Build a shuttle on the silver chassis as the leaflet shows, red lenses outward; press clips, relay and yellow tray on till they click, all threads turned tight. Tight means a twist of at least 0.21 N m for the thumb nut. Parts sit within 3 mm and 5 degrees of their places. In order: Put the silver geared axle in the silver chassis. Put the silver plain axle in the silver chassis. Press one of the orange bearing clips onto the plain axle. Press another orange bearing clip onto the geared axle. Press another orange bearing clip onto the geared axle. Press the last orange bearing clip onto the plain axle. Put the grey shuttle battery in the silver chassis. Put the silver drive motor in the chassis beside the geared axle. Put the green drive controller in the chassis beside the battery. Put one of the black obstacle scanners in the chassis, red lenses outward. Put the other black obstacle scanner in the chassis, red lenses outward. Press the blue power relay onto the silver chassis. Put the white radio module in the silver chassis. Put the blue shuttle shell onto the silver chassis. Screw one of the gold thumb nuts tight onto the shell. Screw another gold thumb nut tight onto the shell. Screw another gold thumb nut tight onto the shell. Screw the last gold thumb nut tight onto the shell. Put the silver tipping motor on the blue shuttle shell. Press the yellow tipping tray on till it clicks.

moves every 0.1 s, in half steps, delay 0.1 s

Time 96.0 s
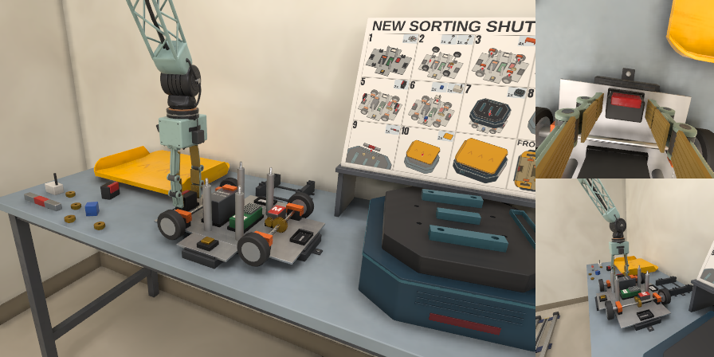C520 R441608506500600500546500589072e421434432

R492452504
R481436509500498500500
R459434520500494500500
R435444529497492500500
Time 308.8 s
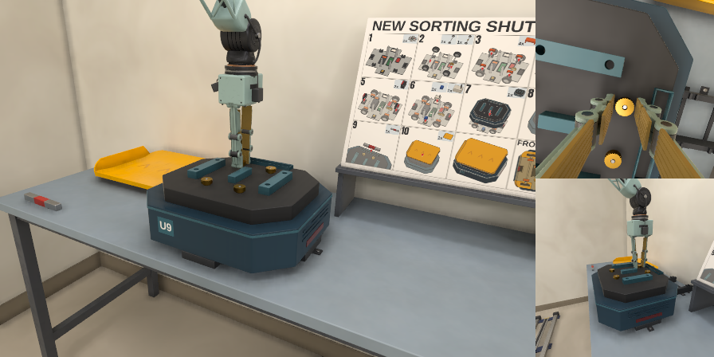C520 R481579509500600500533500594036e441427420

R500500500500418500500
R500500500500420500500
R500500500500420500500
R500500500500418500500
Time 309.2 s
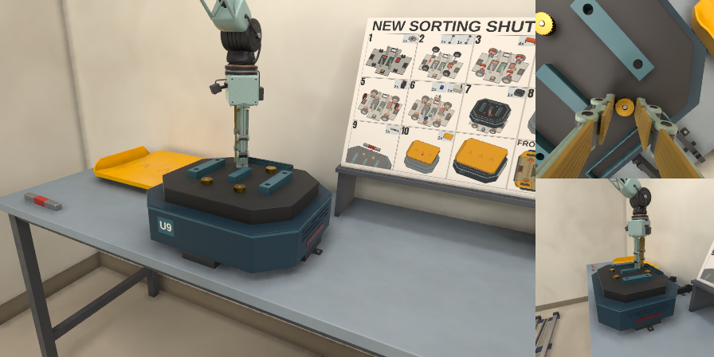C520 R481579509500600500474500596036e441427420

R500500500500418500500
R500500500500420500500
R500500500500420500500
R500500500500420500500
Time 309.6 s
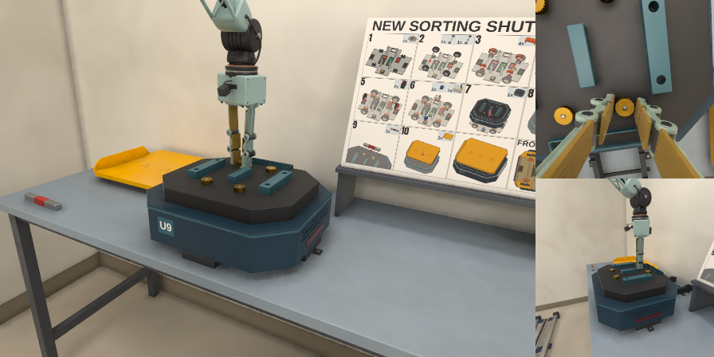C520 R481579509500600500423499564036e441428420

R500500500498420499500
R500500500498418499500
R500500500500418500500
R500500500500418500500
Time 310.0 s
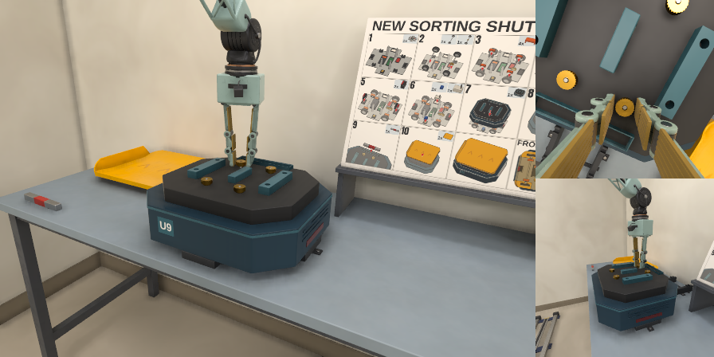C520 R481579509500600500400500509036e441428420

R500500500500420500500
R500500500500420500500
R500500500500420500500
R500500500500418500500
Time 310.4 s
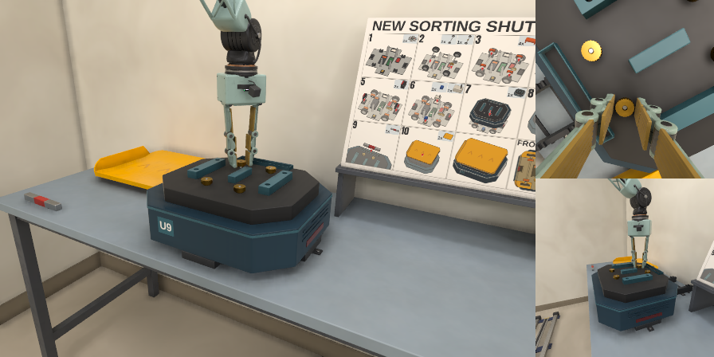C520 R481579509500600500413500451036e441428420

R500500500500418500500
R500500500500418500500
R500500500500420500500
R500500500500420500500
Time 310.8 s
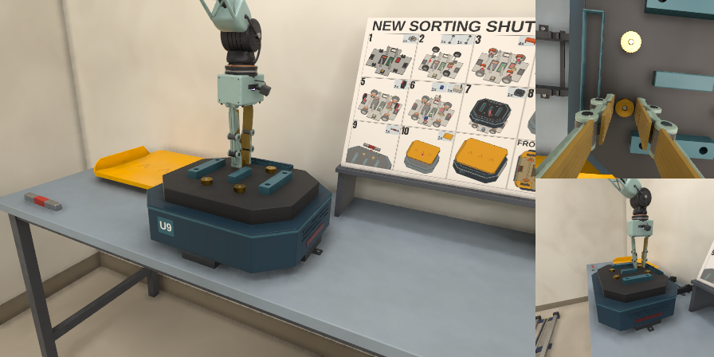C520 R481579509500600500456500410036e441428420

R500500500500420500500
R500500500500418500500
R500500500500418500500
R500500500500420500500
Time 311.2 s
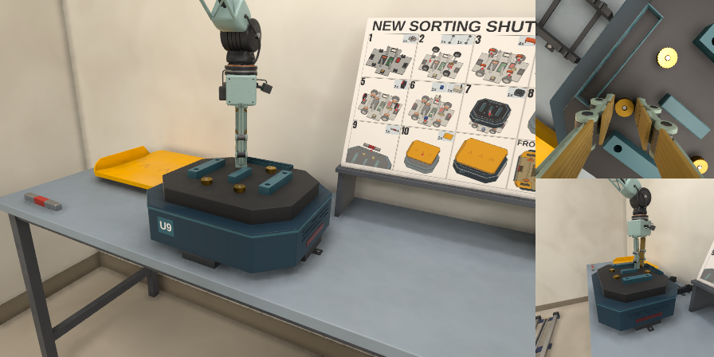C520 R481579509500600500515500401036e441428420

R500500500500426500477
R500500500500456500500
R500500500
hold
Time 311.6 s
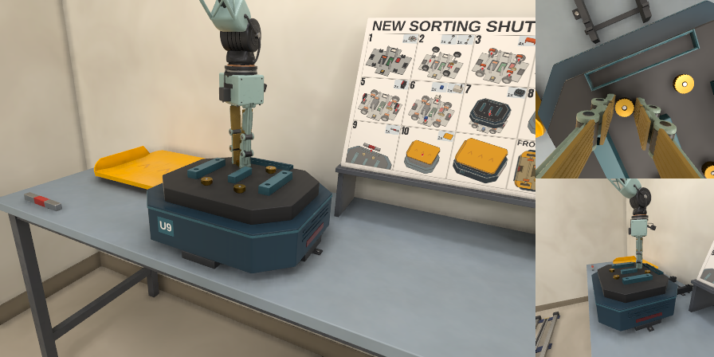C520 R481579509500600500555500416028e441428420

hold
hold
R500500500500508500500
R501500498500536500500
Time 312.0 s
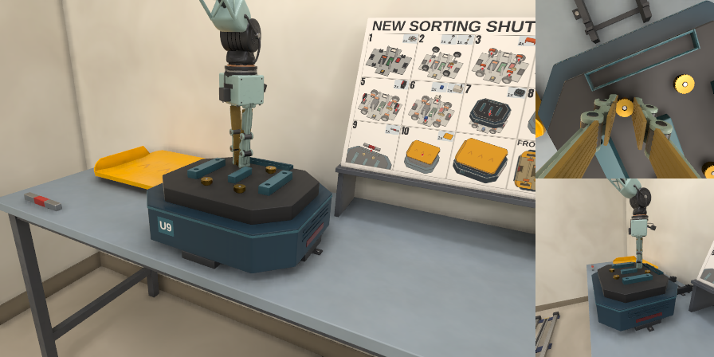C520 R481579509500600500554500416026e441428420

R501500498502566501500
R500500500502580501500
R500500500500582500500
R500500500500582500500
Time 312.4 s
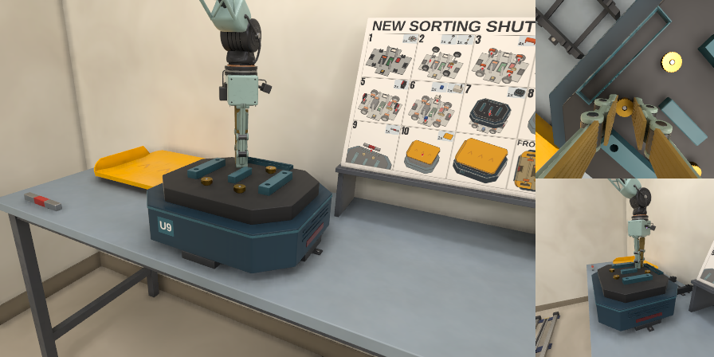C520 R481579509500600500509500400026e441428420

R500500500500580500500
R500500500500580500500
R500500500500582500500
R500500500502582501500
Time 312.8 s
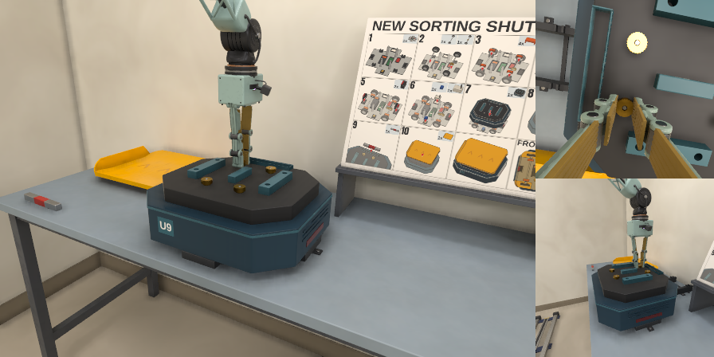C520 R481579509500600500451500413026e441428420

R500500500500582500500
R500500500500580500500
R500500500500580500500
R500500500500582500500
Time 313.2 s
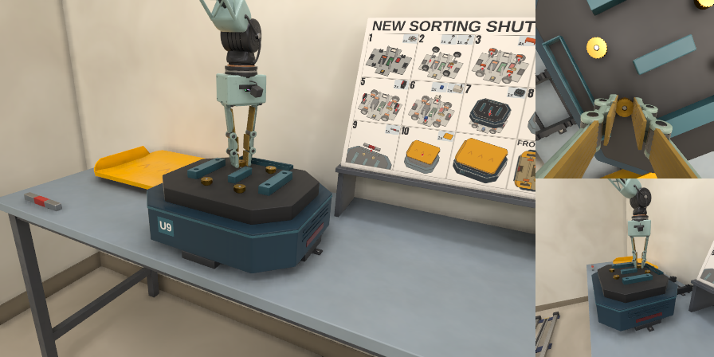C520 R481579509500600500410500456026e441428420

R500500500500582500500
R500500500500580500500
R500500500500580500500
R500500500500582500500
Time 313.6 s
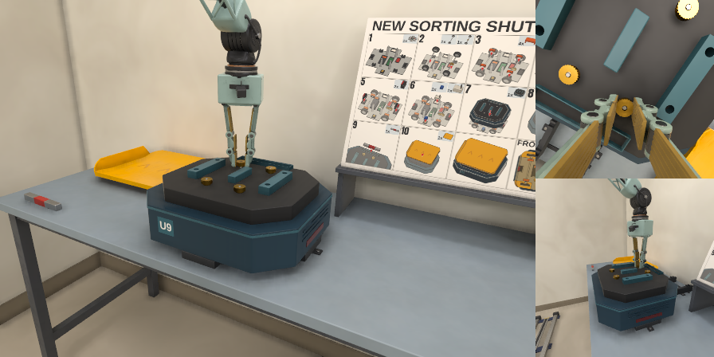C520 R481579509500600500401500515026e441428420

R502500501500582500500
R502500501500580500500
R502500501500580500500
R502500501501582498500
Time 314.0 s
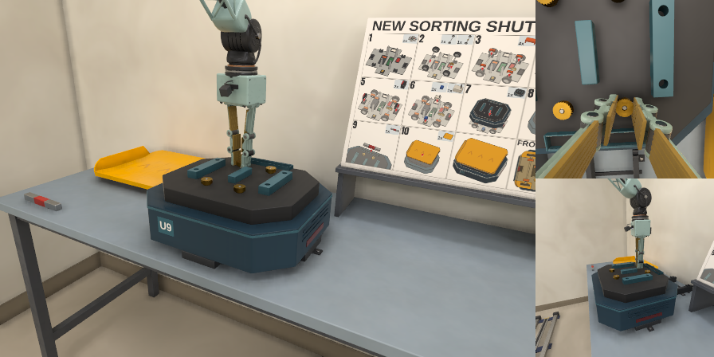C520 R481579509500600500427500568026e441428420

R502500501501582498500
R502500501500582500500
R503500500500580500500
R503500500500580500500
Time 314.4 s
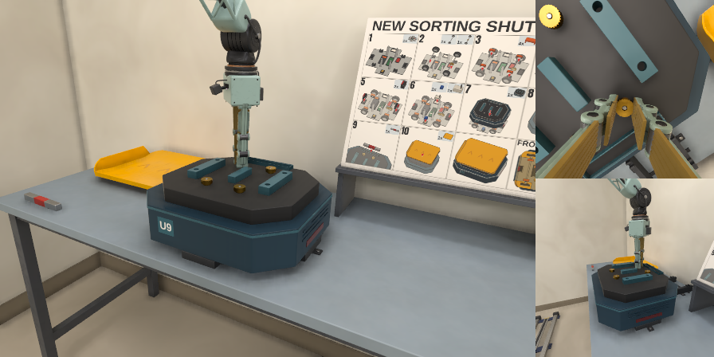C520 R481579509500600500479500598026e441428420

R503500500500582500500
R501500498500582500500
R501500498500580500500
R501500498500580500500
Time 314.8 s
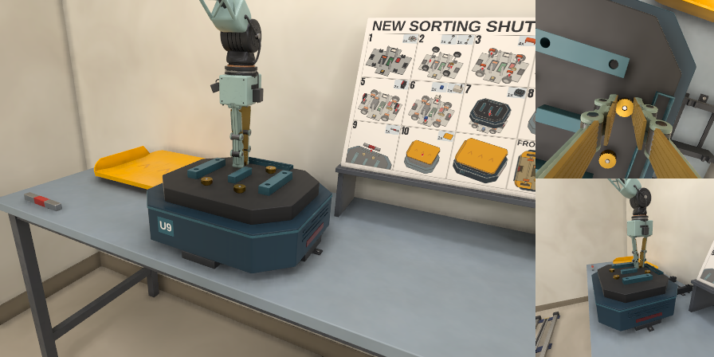C520 R481579509500600500538500592026e441428420

R501500498500580500500
R501500498500582500500
R501500498500582500500
R501500498500582500500
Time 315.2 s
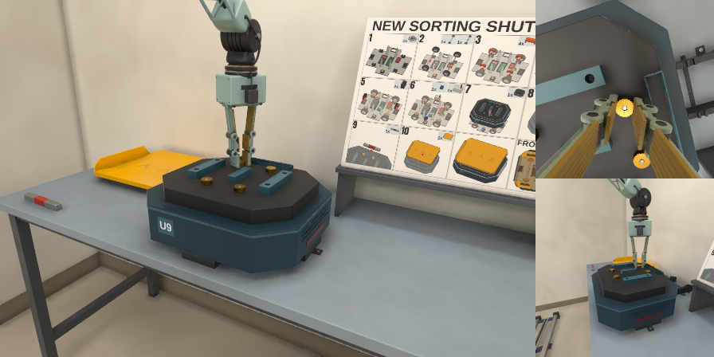C520 R481579509500600500584500555026e441428420

R501500498500582500500
R501500498500582500500
R501500498500580500500
R501500498500556500500
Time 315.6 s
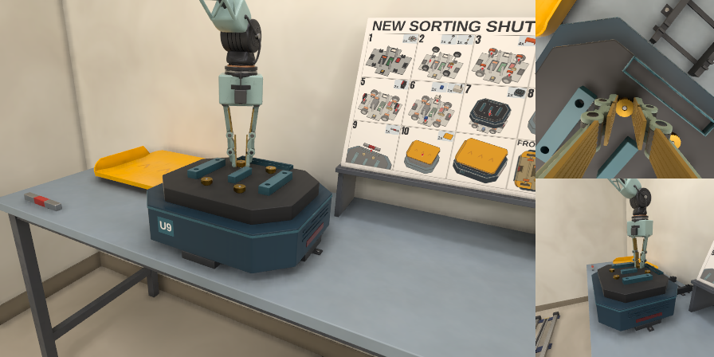C520 R481579509500600500600500497026e441428420

R501500498500524500500
hold
hold
R501500498500498500510
hold
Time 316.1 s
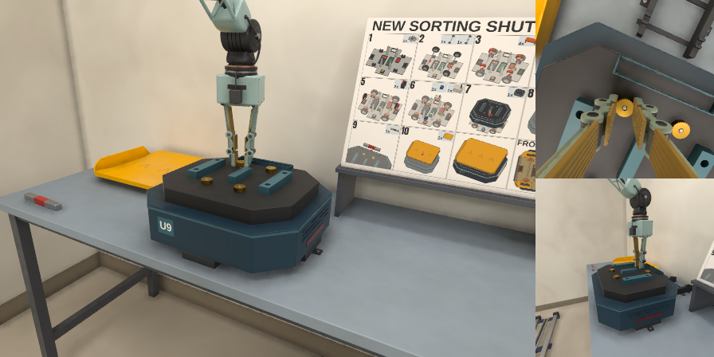C520 R481579509500600500598500479026e441428420

hold
hold
hold
R500500500500476500500
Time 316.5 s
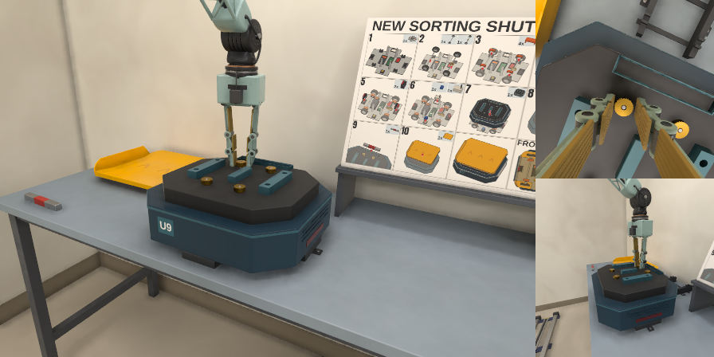C520 R482579509500600500598500479036e441428420

R500500500500444500500
R500500500500424500500
R500500500500418500500
R500500500500418500500
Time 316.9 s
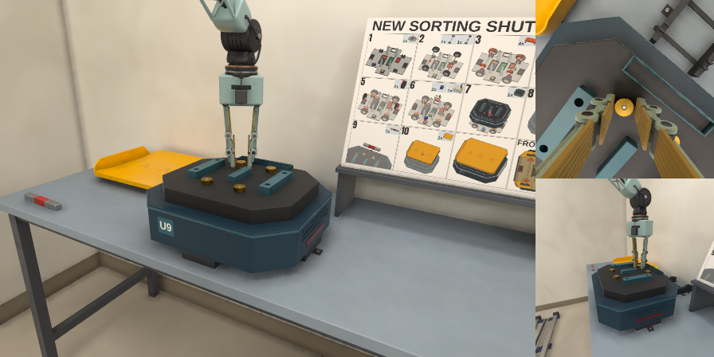C520 R481579509500600500599500513036e441428420

R500500500500418500500
R500500500500420500500
R500500500500420500500
R500500500500420500500
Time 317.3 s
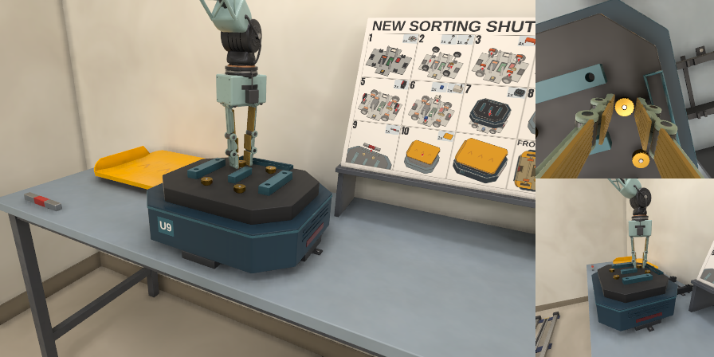C520 R481579509500600500574500567036e441428420

R500500500500418500500
R500500500500418500500
R500500500500418500500
R500500500500420500500
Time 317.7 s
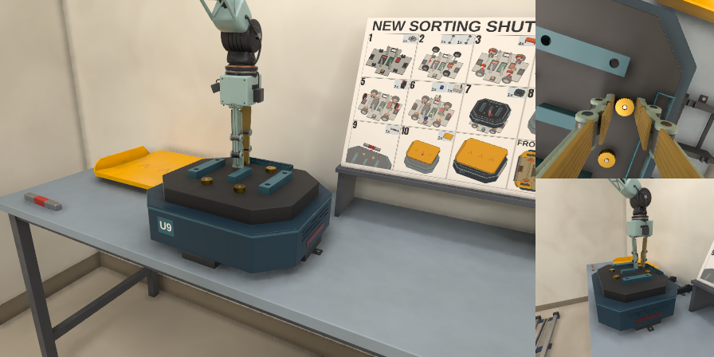C520 R481579509500600500522500597036e441428420

R500500500500420500500
R500500500500420500500
R500500500500418500500
R500500500500418500500
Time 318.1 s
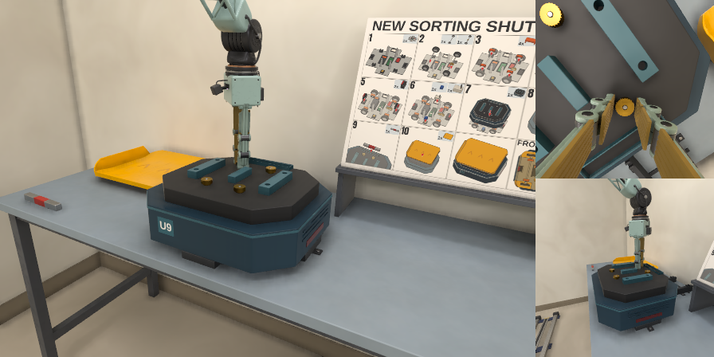C520 R481579509500600500464500593036e442428420

R500500500500420500500
R500500500500420500500
R500500500501418498500
R500500500501418498500
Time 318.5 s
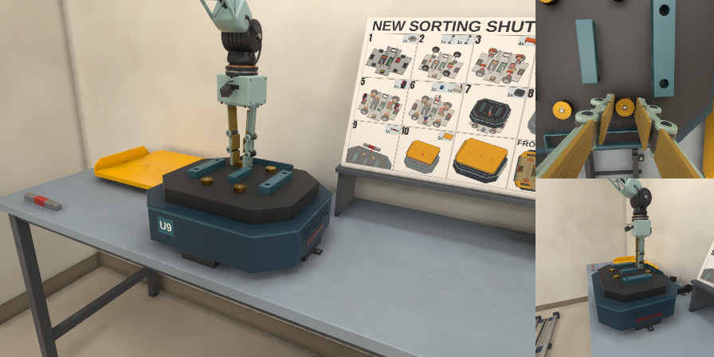C520 R481579509500600500417500556036e442428420

R498498499500418500500
R500500500500420500500
R500500500500420500500
R500500500500420500500
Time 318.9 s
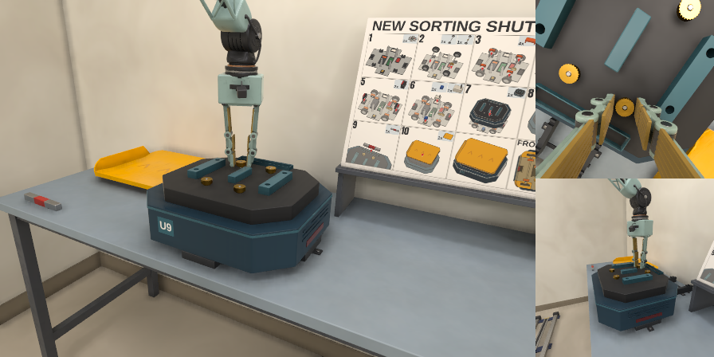C520 R481579509500600500400500498036e441427420

R500500500500420500500
R500500500500420500500
R500500500500418500500
R500500500500418500500
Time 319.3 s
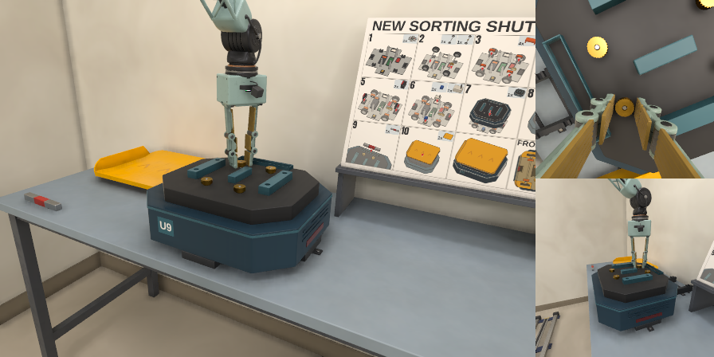C520 R481579509500600500418500442036e442428420

R500500500501420498500
R500500500501420498500
R500500500500418500500
R500500500500418500500
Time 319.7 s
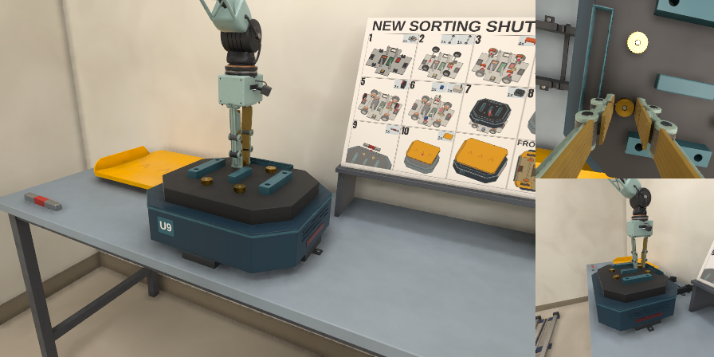C520 R481579509500600501466500406036e441427420

R500500500500420500500
R500500500500420500500
R500500500500420500500
R500500500500432500477
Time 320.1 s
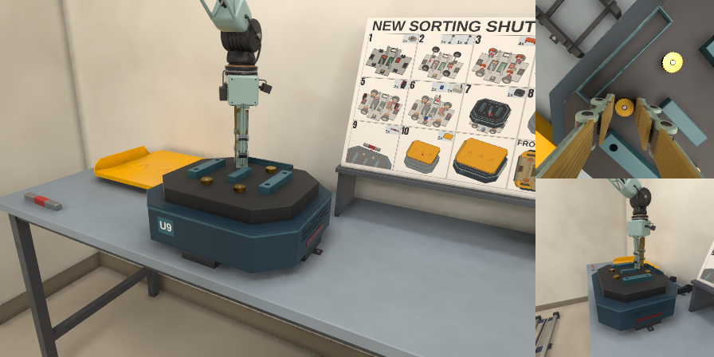C520 R481579509500600500525500403036e441428420

R500498500500462500500
hold
R500502500500500500500
R500502500500514500500
